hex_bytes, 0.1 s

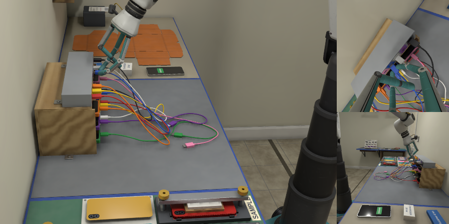R -187 560 1207, -51 85 -11, 82 52 23, 43, tips 0 53 154, 11 11 199, -13 6 199. Base. Camera 1596, 3 50 86, 100 -5 0

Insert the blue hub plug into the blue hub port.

8007F0802800800800D6D800800800800800800800800800800800800
